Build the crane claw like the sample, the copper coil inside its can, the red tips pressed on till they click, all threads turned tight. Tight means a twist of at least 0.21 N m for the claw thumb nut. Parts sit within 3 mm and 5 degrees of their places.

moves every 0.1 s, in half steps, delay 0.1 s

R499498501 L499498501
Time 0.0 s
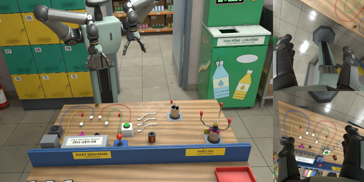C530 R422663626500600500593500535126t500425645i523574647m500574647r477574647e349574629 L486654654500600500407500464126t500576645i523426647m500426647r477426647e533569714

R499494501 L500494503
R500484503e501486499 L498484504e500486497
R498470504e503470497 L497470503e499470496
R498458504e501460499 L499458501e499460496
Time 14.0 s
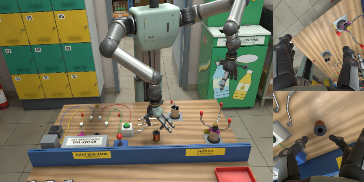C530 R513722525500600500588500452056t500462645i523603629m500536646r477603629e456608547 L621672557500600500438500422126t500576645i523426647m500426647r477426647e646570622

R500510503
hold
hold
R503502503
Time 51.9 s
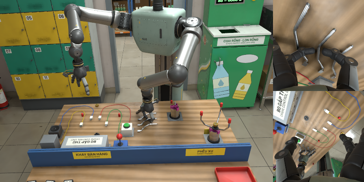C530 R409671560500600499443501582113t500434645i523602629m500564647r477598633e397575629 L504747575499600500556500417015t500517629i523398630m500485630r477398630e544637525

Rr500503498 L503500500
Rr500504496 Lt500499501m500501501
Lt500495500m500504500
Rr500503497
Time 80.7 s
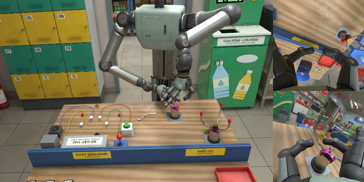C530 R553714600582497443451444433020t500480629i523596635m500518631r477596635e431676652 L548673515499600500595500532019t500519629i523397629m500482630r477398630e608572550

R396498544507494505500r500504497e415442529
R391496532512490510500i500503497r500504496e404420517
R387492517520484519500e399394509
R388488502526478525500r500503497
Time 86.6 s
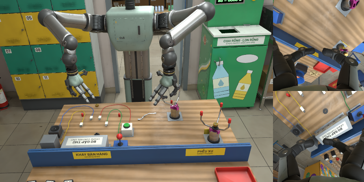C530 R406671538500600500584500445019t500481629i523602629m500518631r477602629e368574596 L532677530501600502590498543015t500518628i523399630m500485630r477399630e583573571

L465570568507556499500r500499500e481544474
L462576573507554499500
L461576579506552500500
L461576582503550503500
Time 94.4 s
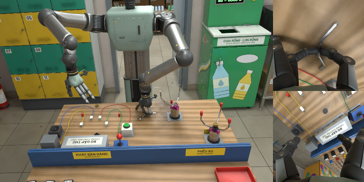C530 R406672538500600500584500445093t500444645i523600631m500554647r477600632e369574596 L502745589500600501554501416001t500512629i523404635m500492630r477406636e558631562

Rt500505500m500489500 L497460476t500495497m500507496
Rt500506500m500489500 L495454447m500508495r500501501
Rt500507500m500488500 L492454415
Rt500508500m500488500 L494458396500512506500t500493496i500498498m500510494r500502501e519446491
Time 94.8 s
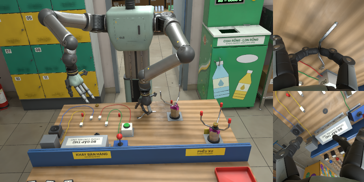C530 R406671538500600500584500445074t500449645i523600631m500541647r477600632e369574596 L501736577500600500554500416001t500512629i523406636m500492630r477407637e560623560

Rt500509500m500488500 L500462397500532511500
Rt500509500m500488500 L507464401495550515500i500498499m500511493r500502501
Rt500508500m500488500 L514464406489558521500t500492495m500512492r500502501
Rt500509500m500495500 L521464413483560523500
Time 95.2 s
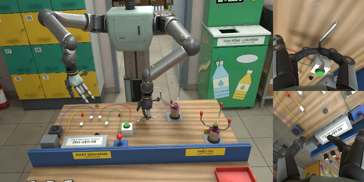C530 R406672538500600500584500445054t500458645i523600631m500529647r477600632e369574596 L501730557491600499529502404001t500511629i523407637m500492630r477409638e566614560

Rt500510500m500495500 L524466423478562523500t500491495i500500499m500514492r500502502
Rt500511500 L530466432471560521500t500491494i500501501m500515491r500502502e574486533
Rt500512500 L536468442467558520500t500490494i500504502m500515490r500503502e582492542
Rt500504499i500502498m500494499 L538470459462556518500t500489493i500505504m500516489r500502501e580502549
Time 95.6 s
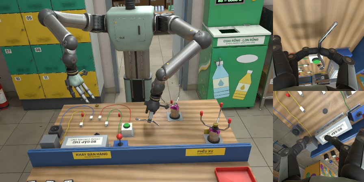C530 R406671538500600500584500445035t500470645i523600631m500522647r477600632e368574596 L507721538471595488480482404001t500511629i523406637m500493631r477412640e586607568

Rt500511497i500499500m500482494r500500499 L542470472458554517500i500504502m500517489e585510560
Rt500503500i500503498m500501500r500503497 L547472484454552515500i500504502m500518488r500502501e586512570
Rt500503500m500501500r500503497 L550474492451550515500t500488492i500499499m500518487r500503501e582522580
Ri500504496m500510503 L551476499450546514500
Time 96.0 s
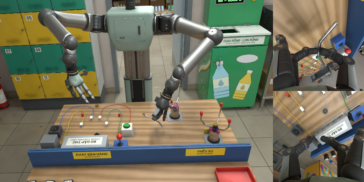C530 R406671538500600500584500445023t500476644i523599632m500517645r477598633e368574596 L517715533453584473450449430001t500511629i523414642m500493631r477415641e605610583

Ri500504496 L552478509446544512500t500487491i500494496m500520486r500503501
Rm500504501 L552480518443542512500e559516587
L551480523442538510500t500486490i500497498m500521484r500502502e550518587
L554482529440536509500
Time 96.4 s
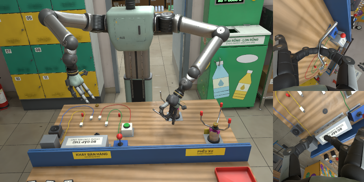C530 R406671538500600500584500445028t500476645i523599632m500522647r477598633e369574596 L529711536436565460440425474001t500511629i523411640m500492631r477417642e619613603

L554482532437532509500i500499499m500522483r500503502
L552486533436530510500t500485489m500523482
L548488535437526509500
L548492537435524509500i500499499r500502501
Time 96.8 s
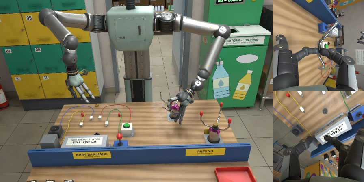C530 R406671538500600500584500445029t500476645i523599632m500522647r477598633e369574596 L540707542423540451444421524001t500511629i523413642m500492631r477420644e623615614

L545492540436520510500
L549492550446516509500
L560490565463510507500
L555496563481504503500
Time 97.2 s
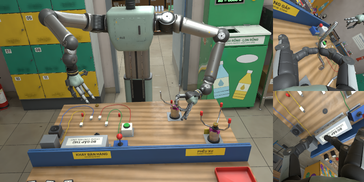C530 R406672538500600500584500445029t500476645i523599632m500522647r477598633e369574596 L550705551415517450452434558001t500511629i523416643m500492631r477421645e623620615

L543508553
L526516534
L508518514
L499514501
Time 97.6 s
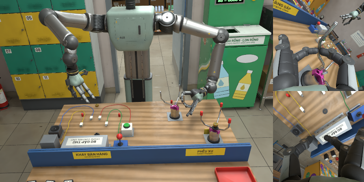C530 R406671538500600500584500445029t500476645i523599632m500522647r477598633e369574596 L559708561415514450453436561001t500511629i523416643m500492631r477421645e623623618

hold
hold
hold
hold
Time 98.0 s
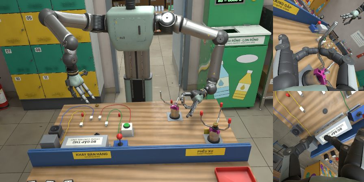C530 R406671538500600500584500445029t500476645i523599632m500522647r477598633e369574596 L559709561415514450454436561001t500511629i523416643m500492631r477421645e623624618

hold
hold
R496500501 L496498501
hold
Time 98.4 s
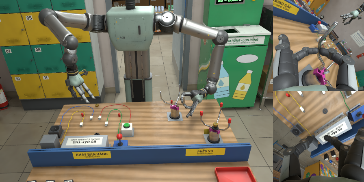C530 R406671538500600500584500445029t500476645i523599632m500522647r477598633e369574596 L559709561415514450454436561001t500511629i523416643m500492631r477421645e623624618

hold
R498498504
R498498504
L498498504500502500500
L497500506499504501500
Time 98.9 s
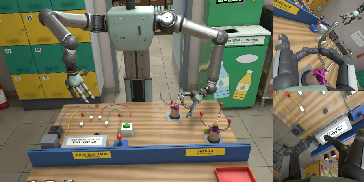C530 R406671538500600500584500445029t500476645i523599632m500522647r477598633e369574596 L559709561415514450454436561001t500511629i523416643m500492631r477421645e623624617

L497500506499504501500
L497502508497506500500
L497502511496508501500
L494502511496510501500
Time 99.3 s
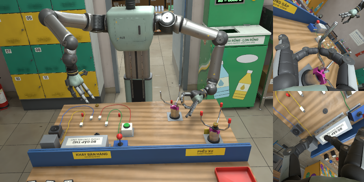C530 R406671538500600500584500445029t500476645i523599632m500522647r477598633e369574596 L558709562413513453456437564001t500511629i523416643m500492631r477421645e622625617

L495504510496508501500
L495504507497506500500
L497504506
L499502501
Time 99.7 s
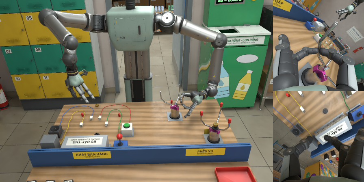C530 R406671538500600500584500445029t500476645i523599632m500522647r477598633e369574596 L558710563410511458461438568001t500511629i523416643m500492631r477421645e621628615

L499502501
L499500499
L499500499
hold
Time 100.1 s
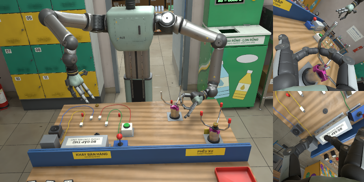C530 R406671538500600500584500445029t500476645i523599632m500522647r477598633e369574596 L558711563410511458461438568001t500511629i523416643m500492631r477421645e620629615

L497500500499500501500
hold
L498498504494500503500
L501498507491500502500
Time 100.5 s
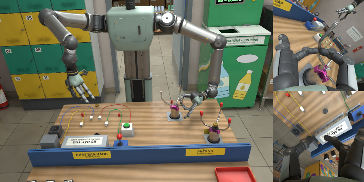C530 R406671538500600500584500445029t500476645i523599632m500522647r477598633e369574596 L558711563410510458461438569001t500511629i523416643m500492631r477421645e619631615

L500498508489502502500
L500498508487502504500e493526510
L500498508490502504500
L502498509490500504500
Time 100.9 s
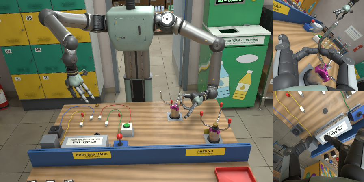C530 R406671538500600500584500445029t500476645i523599632m500522647r477598633e369574596 L558711564409504458464443574001t500511629i523416643m500492631r477421645e618636616

L500498508490500504500
L498500507490502504500e490526512
L500502506
L501504504500500503500
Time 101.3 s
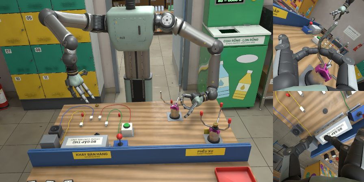C530 R406671538500600500584500445029t500476645i523599632m500522647r477598633e369574596 L558711565409498459466448578001t500511629i523416643m500492631r477421645e616641618

L501506501503498503500
L501506501e497512511
L500506500504500502500e498510513
L500506500504500502500e497512508
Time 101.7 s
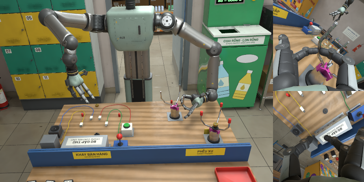C530 R406671538500600500584500445029t500476645i523599632m500522647r477598633e369574596 L559713565409497458466446577001t500511629i523416643m500492631r477421645e615643620

L500506500504498502500e497510506
L500504503e500508506
Le500504503
L500500503
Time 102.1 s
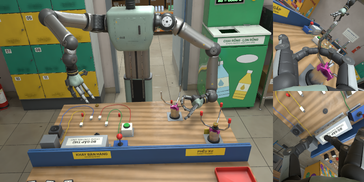C530 R406671538500600500584500445029t500476645i523599632m500522647r477598633e369574596 L559714564410497457466444575001t500511629i523416643m500492631r477421645e615645622

hold
hold
R504508504500498500500 L498498504500500500500t500489492i500496498m500519486r500501500
R511522506497494500500 Lt500496498i500499499m500507496
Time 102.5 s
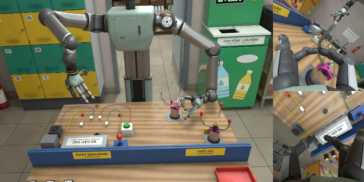C530 R406672538500600500584500445029t500476645i523599632m500522647r477598633e369574596 L559714565410497457466443575001t500511629i523416643m500492631r477421645e615645622

R518550508497488500500 Lt500501500i500501500m500500501r500499500
R524578508497486500500 Li500501501m500499500r500499500
R531600507497484500500 L499498501t500501500
R537614507497482500500 Lt500502500m500498500
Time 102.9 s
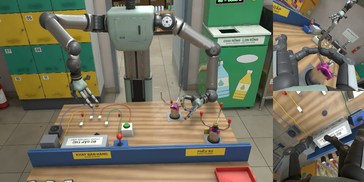C530 R411685539500600499588500453029t500476645i523599632m500522647r477598633e371583591 L559714565410497457466443575002t500512629i523416643m500492632r477421645e615645622

R537614504497480500500e536562459 Lt500504500i500498499m500496500r500496498
R537618504500478500500e534580463 Lt500507500i500492495m500493500r500490494e501500504
R532614503500476500500 L505498506t500507500i500488491m500492499r500484490
R531616504501476499500 L514498512t500504499i500491494r500484489e502504514
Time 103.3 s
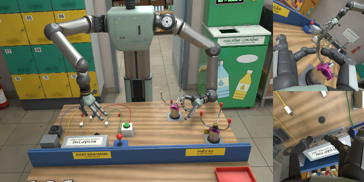C530 R418708539499600499594500465029t500476645i523599632m500522647r477598633e376595585 L559714564410497457466443575009t500515629i523413641m500488631r477417643e615645622

R523598501500478497500 L529496517t500502500i500489491r500488491e503508527
R514582503500482500500e530562489 L542490519503502500500m500499500r500492493e507506534
R507558502e514558498 L531472507517514504500r500495496e515478513
R501532501499498499500e503540506 L509450486532524506500i500496497
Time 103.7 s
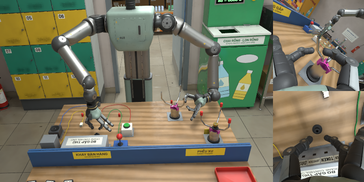C530 R423731539500600500598500482029t500476645i523599632m500522647r477598633e384610580 L566714567409498458467443575019t500519629i523401633m500482631r477401632e616645628

R496516501e498522504 L494430467542532505500
Re500510500 L486422458545534502500i500499499r500499499
L483430461538530497500
L483440467527524494500i500498498
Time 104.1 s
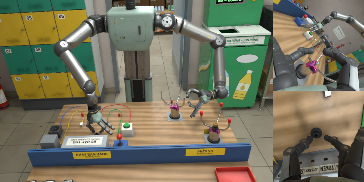C530 R424736538500600500598500483029t500476645i523599632m500522647r477598633e384616581 L565699560402504481486420558019t500519629i523399631m500482631r477398629e623626620

L484444471523520492500
L483446472522516491500
L480452472517514489500
L479454471515512489500
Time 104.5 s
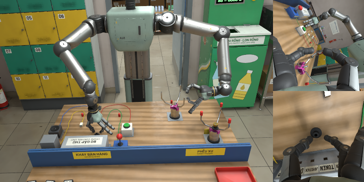C530 R424735539500600500598500483029t500476645i523599632m500522647r477598633e384616581 L561688554401511497488411544019t500519629i523399631m500482631r477398629e625614617

L480456469515512489500
L477456469515512489500
L470450462516512482500
L465448459517512477500
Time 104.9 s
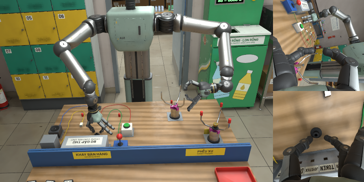C530 R424735539500600500598500483029t500476645i523599632m500522647r477598633e384616581 L557679547402519507485408535019t500519629i523399631m500482631r477398629e623608611

L462444456517512471500
L454446450519508461500
L446448444518502448500e458440427
L445462452515496440500
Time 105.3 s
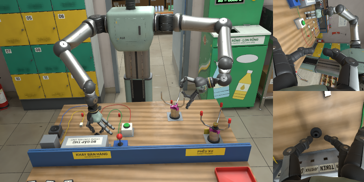C530 R424735539500600500598500483029t500476645i523599632m500522647r477598633e384616581 L548668536411542518463410524019t500519629i523399631m500482631r477398629e617597598

L451480464513488437500
L459494473508482438500
L464504482504476439500
L471512489502472441500
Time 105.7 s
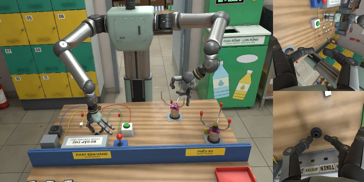C530 R423736539500600500598500483029t500476645i523599632m500522647r477598633e384616581 L539666528437576515425435511019t500519629i523399631m500482631r477398629e609586589

L476516495501470442500
L480516496500468443500
L483514499498466448500
L487510501496466452500
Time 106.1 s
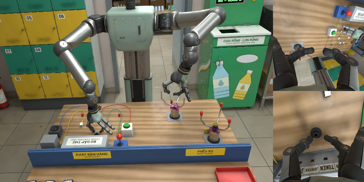C530 R424735539500600500598500483029t500476645i523599632m500522647r477598633e384616581 L536669526468594506406468493019t500519629i523399631m500482631r477398629e601580582

L491508502497470459500
L494504503498480472500e443478468
L497502503498486483500
L500500503498492491500
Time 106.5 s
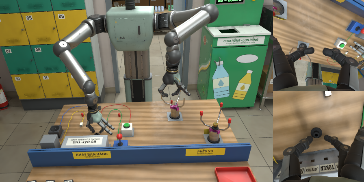C530 R423736539500600500598500483029t500476645i523599632m500522647r477598633e384616581 L534672525498600500404498472019t500519629i523399631m500482631r477398629e587574573

hold
hold
hold
hold
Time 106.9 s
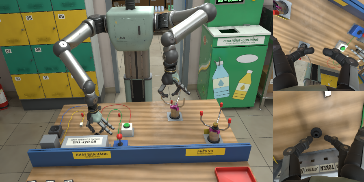C530 R424735539500600500598500483029t500476645i523599632m500522647r477598633e384616581 L534672525500600499405500469019t500519629i523399631m500482631r477398629e586574573

hold
R497504503
R494510505
R494518505
R493522504t500501500i500503497m500498500
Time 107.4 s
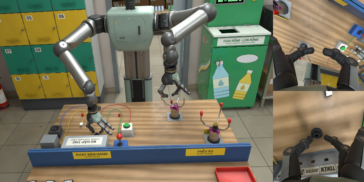C530 R423737539500600500598500483029t500476645i523599632m500522647r477598633e384617581 L534672525500600499405500469019t500519629i523399631m500482631r477398629e586574573

R497518503t500504500m500495500
R499510501
Rt500504500m500495500
Rt500504500m500495500
